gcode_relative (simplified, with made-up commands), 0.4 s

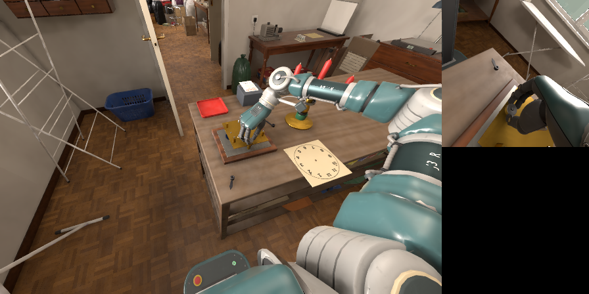R 457 -273 930, 0 0 -100, -17 99 0, 17, tips 15 30 124, 24 62 126, 6 61 125, -10 42 57, -22 42 51. Base. Head -20 50. Camera 126 -31 1353, 60 -22 -77, -34 -94 0

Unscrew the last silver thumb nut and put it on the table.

G91 G1 X0.7 Y-0.4 Z0.0 A0.4 B-0.1 C10.2 S1.7
M100 (ring) 0.5 1.5 -0.6
